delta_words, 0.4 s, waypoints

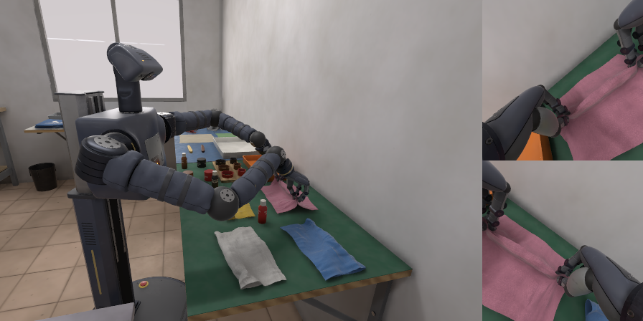R 236 468 926, 3 100 6, 96 -5 27, 0, tips 14 42 122, 23 51 126, 5 56 123, -13 48 122, -28 49 110. L 197 469 1105, 4 100 -3, -99 4 -15, 0, tips 15 -41 122, 22 -51 126, 5 -55 122, -12 -47 121, -28 -86 110. Base. Camera 522, 1 33 95, 100 -3 0

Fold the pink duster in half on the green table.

R right 3 up 34 tipright 2t507536478i495472484m500494498r500499500l500500500 L right 3 up 31 away 1 tipright 2t506464478i496528485m500505498r500500500l501500499 B500500500
